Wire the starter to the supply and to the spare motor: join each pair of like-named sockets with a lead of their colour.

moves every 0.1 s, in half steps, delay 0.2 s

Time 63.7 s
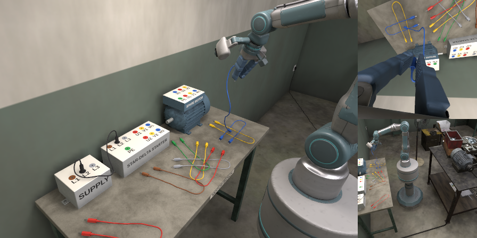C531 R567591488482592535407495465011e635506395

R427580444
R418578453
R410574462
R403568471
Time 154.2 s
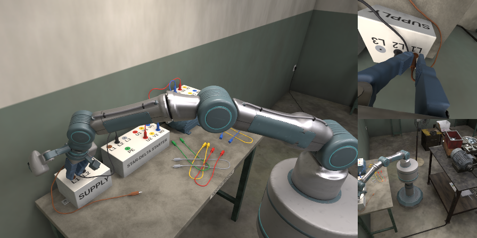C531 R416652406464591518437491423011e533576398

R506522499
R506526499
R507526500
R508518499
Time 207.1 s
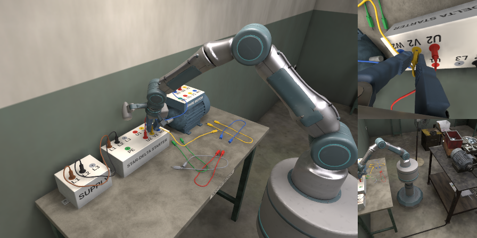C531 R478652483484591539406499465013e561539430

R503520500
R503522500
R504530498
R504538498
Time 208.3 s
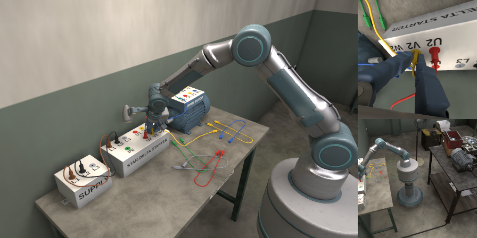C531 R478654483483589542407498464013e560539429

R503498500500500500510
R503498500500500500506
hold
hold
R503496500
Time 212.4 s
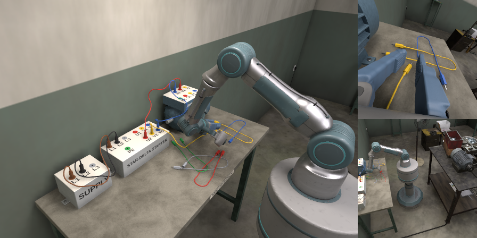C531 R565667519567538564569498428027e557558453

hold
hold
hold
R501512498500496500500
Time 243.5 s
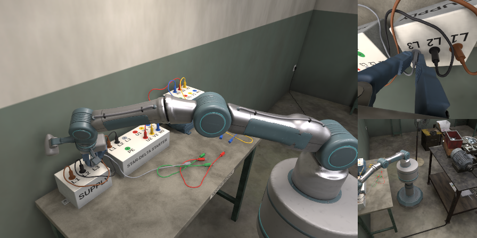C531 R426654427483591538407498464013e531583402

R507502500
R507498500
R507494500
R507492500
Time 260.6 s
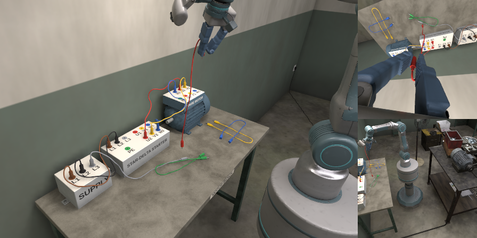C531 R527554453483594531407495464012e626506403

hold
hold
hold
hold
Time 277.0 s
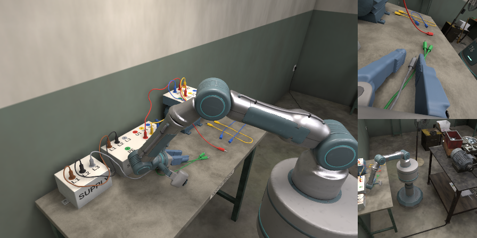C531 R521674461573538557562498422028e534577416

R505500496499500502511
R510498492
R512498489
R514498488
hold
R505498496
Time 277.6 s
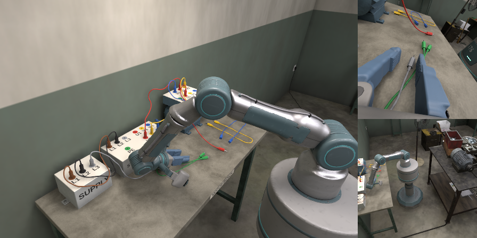C531 R522674460573539557562498422039e534576415

R503490500
R502482501500500500489
R497484508
R491494513
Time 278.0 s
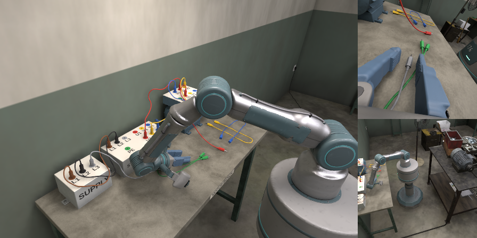C531 R522674459573539557562498422039e534575415

R492500511
R499504504
R503506500
R503510500
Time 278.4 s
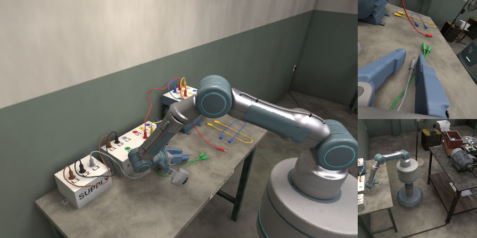C531 R521672461573539557562498422028e534575416

R503510500
R503508500
hold
hold
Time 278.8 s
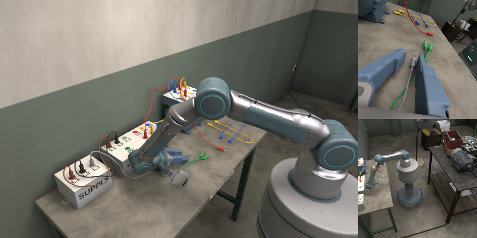C531 R521675461573539557562498422028e534577416

hold
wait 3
R501500498499500502472
hold
hold
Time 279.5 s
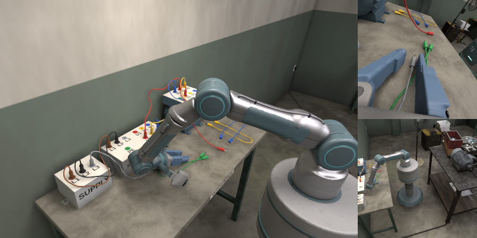C531 R521675461573538557562498422028e534577416

hold
hold
hold
hold
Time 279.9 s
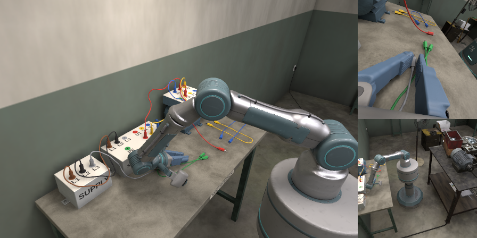C531 R520675461573539557562498422011e534577416

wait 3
R506498502
R511476512
R521448526
R529416539
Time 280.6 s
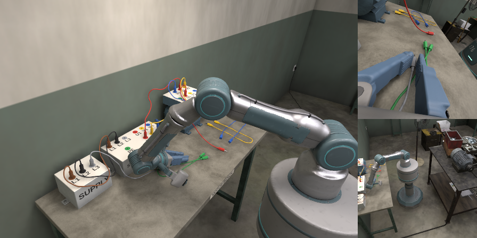C531 R521674461572539557562498422011e534577416

R535396548
R534386553
R533386554
R532386552503504502500
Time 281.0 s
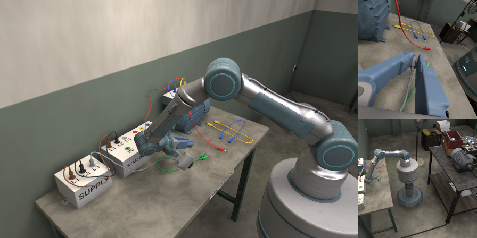C531 R527656470572540557562498422011e541562420

R532386552503506509500
R531386551504514525500
R527388548509522540500
R524390546510524548500
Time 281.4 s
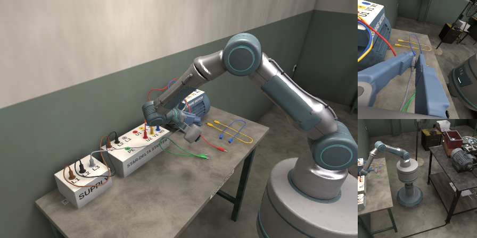C531 R533632482572543555560502420011e553545425

R520392545512524550500
R521394546513526551500
R525396549515528552500
R507404539513524551500
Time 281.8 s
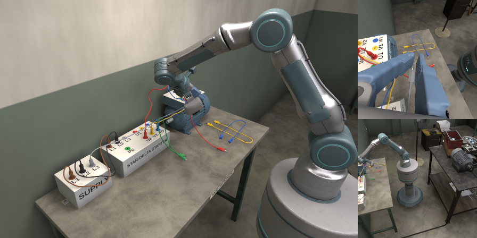C531 R536610491561564547540527412000e572527426

R496442519508512530500
R499480504
hold
hold
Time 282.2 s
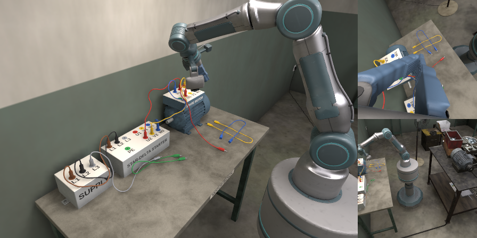C531 R539594498547576544517541411000e587518425

hold
hold
hold
hold
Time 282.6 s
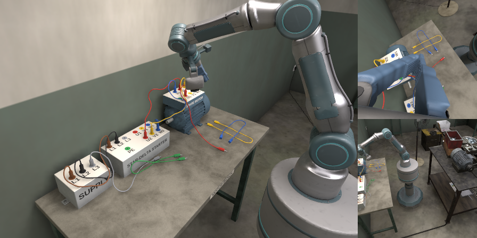C531 R538594498547576545518542411000e587518425

hold
R521486490499502502527
R541480480496504502500
R567504464489510505500
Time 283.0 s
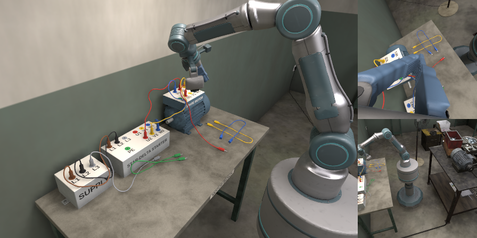C531 R539594497547576545518541411000e587518425

R582544452481516506500
R578574454473520508500
R566590458469524510500
R551602465468528512500
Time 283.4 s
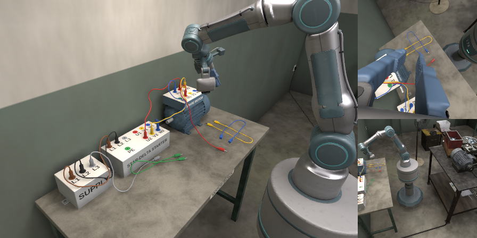C531 R553599489548581533509533406027e596514422

R541610470466528510500
R532614476466528510500
R524614480465530512500
R517614483466528513500
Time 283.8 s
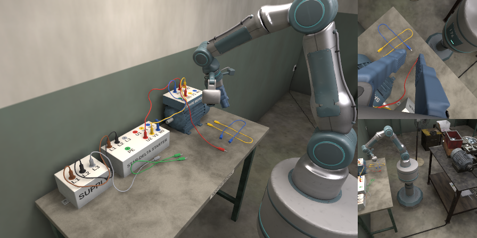C531 R562622482545589503488509401027e597515428

R510614485468526512500
R506614487472524509500
R504612491476522510500
R503596492483516507500
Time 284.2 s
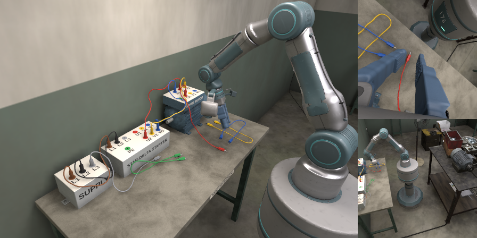C531 R565647479535590472468483407027e591523443

R502574497489510505500
R501548498
R501526498
R500508497
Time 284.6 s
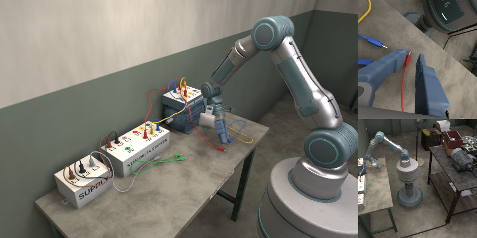C531 R565667478527586458459471414027e585536458

R501500498
hold
hold
R501498498
hold
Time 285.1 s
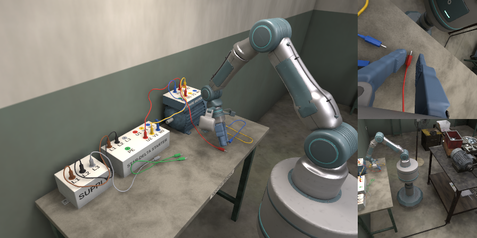C531 R565669478527587458459471413027e584538460

hold
R503510500500502500495
R504524501500504500500
R503530500500504500500
R503526500500502500488
R503520500
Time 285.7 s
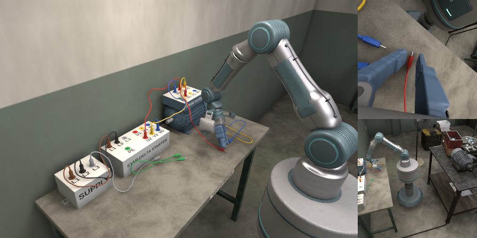C531 R566672478526587458458471414022e583539461

R503514502
hold
R502500501502498501500
R503498502502488501500
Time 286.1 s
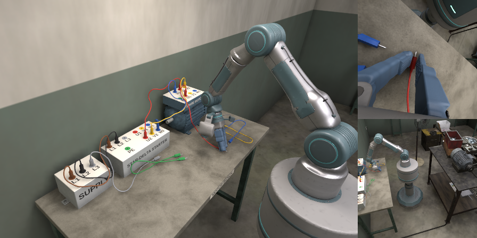C531 R566677478526587457457471414013e582542463

R507498505500476500500
R507498507500464497500
R508498510499456494500
R509496511499456487500
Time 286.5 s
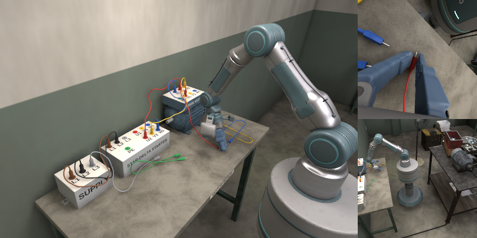C531 R567677479531587461468471410013e581543463

R508496510500456478500
R506496509504458473500
R506496509507458473500
R506496509508460471500
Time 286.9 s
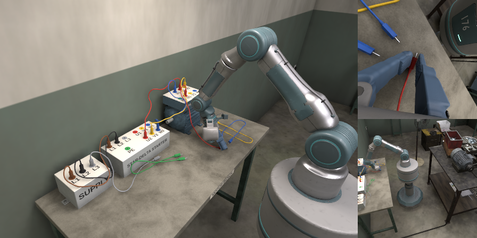C531 R568676482552582474496472404013e574545460

R505496511511462471500
R503498509513462470500
R504498508519464469500
R504498505526474469500
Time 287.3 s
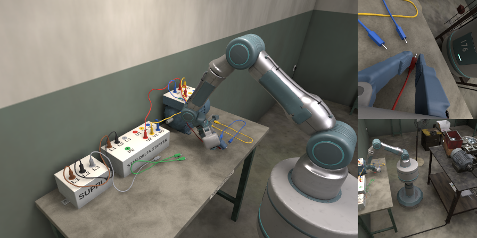C531 R568676484572569497518477404013e564551455

R503498502529484472500
R503498500529490476500
R502498497525496481500
R505498496516500487500
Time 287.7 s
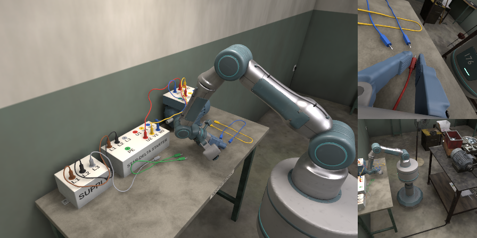C531 R568675486584550522531489406014e554559449

R504500498510500492500
R504502498
R504504498
hold
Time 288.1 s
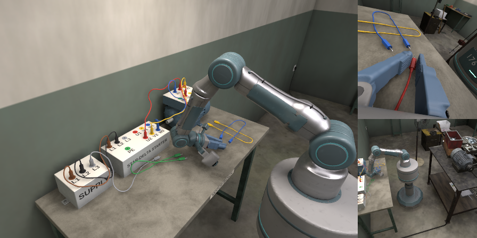C531 R568675485588539529532498405014e549565446

hold
hold
hold
hold
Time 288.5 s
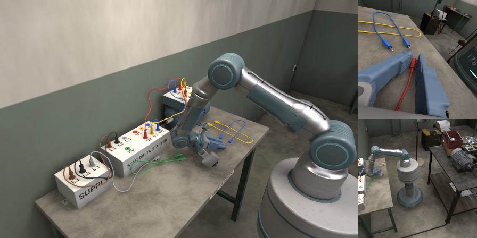C531 R568675485588539529532498405013e549565446

hold
hold
hold
hold
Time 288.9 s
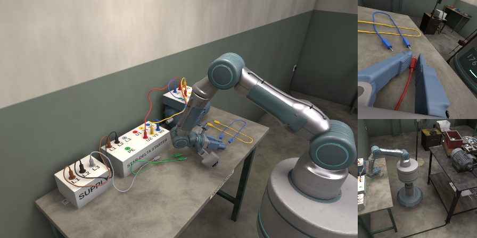C531 R568675485588539529532498405013e549565446

R504502498499502502487
hold
hold
hold
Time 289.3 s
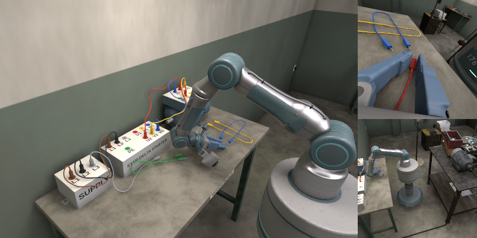C531 R568675485588539529532498405013e549566446

hold
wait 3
R506496499
R510474510
R515444520
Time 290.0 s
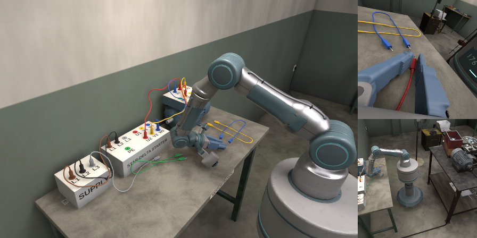C531 R568675485588539529532498405011e549566446

R520410531
R523388538
R524378543
R522376542
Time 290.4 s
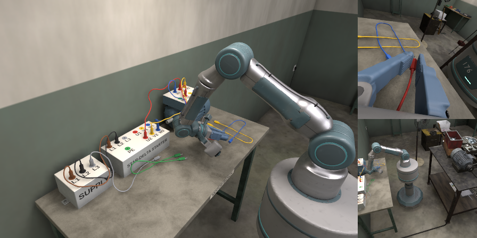C531 R571661490587540528532498405011e554557447

R520376541507502505500
R516378540512506514500
R511380540519514528500
R508380537525518542500
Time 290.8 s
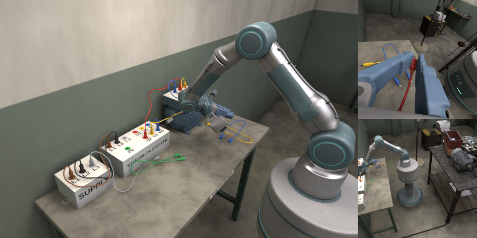C531 R575635499586542528530501405011e568539445

R504382537528520547500
R499384533530520548500
R490384532532518549500
R484384530532516549500
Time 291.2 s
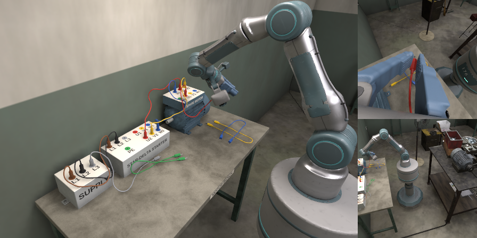C531 R576610507574562527513526404011e587523438

R475384526529514549500
R465384522529512549500
R454384517528510551500
R442386510528508551500
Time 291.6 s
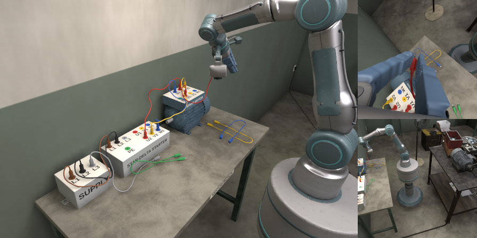C531 R572586514552578535488547413011e602513428

R424394503525504552500
R410404496521500551500
R398418485514498546500
R388434476511496544500
